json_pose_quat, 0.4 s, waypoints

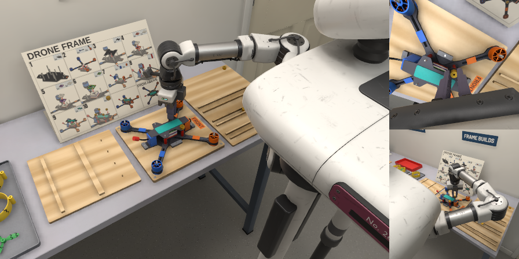R 661 81 73, 1 0 -100, 64 -77 0, 14. Base. Camera -48 486 800, 58 -41 -70, -56 -83 2
{"arm": {"position": [0.661, 0.081, 0.073], "rotation": [0.001, 0.940, 0.342, 0.003], "gripper": 0.014}, "base": [0.000, 0.000, 0.000]}

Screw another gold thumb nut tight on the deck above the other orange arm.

{"arm": {"rotation": [0.002, 0.991, 0.131, 0.002], "gripper": 0.000}}
